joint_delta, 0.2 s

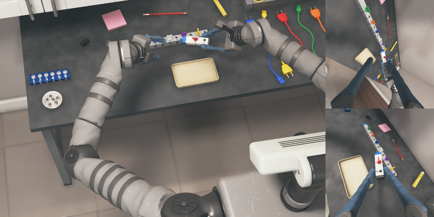R joints 62 19 -68 60 -121 51 -59, 761 -32 105, 48 51 -72, 88 -32 35, 24. L joints 58 41 -54 85 -120 66 59, 700 164 208, 46 -55 -70, 53 -46 71, 44. Camera -281 392 1720, 44 -12 -89, -22 -98 2

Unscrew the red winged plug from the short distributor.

R536465441520389508563476 L554393470397423562691500
